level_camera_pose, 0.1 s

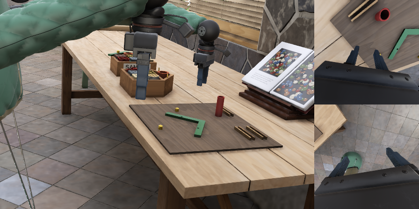R -12 234 867, 0 100 0, -1 0 -100, 110. L 220 401 1633, -1 100 0, -43 0 -90, 44. Camera 1310, 3 30 95, 100 -9 0
R497559467500600500499500400110 L555600658499600500457500410044

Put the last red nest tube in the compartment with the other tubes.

L565600649500600500456500410044
